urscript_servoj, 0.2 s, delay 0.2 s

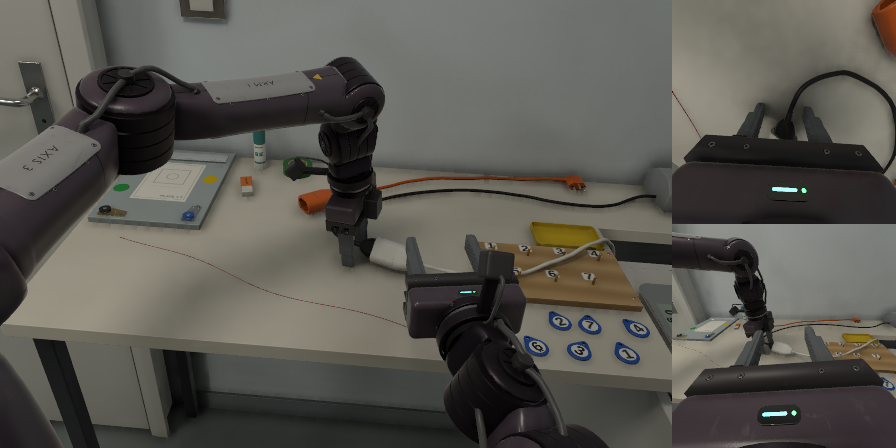R joints 68 30 -84 106 7 -22 66, 568 147 182, 61 79 -1, 79 -61 5, 58. L joints 100 37 -109 50 -77 12 43, 651 372 17, 14 0 -99, 87 48 12, 55. Torso joints 640. Camera 132 -149 549, 56 62 -55, 76 -65 4
servoj([1.1915, 0.5308, -1.4666, 1.8582, 0.1302, -0.3802, 1.1515]) # right
rq_move(120) # right
servoj([1.7415, 0.6490, -1.8941, 0.8715, -1.3420, 0.2122, 0.7470]) # left
rq_move(128) # left
set_torso([0.640])

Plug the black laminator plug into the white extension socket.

servoj([1.1914, 0.5317, -1.4664, 1.8594, 0.1305, -0.3806, 1.1514]) # right
servoj([1.7572, 0.6465, -1.8925, 0.8708, -1.3592, 0.2149, 0.7449]) # left
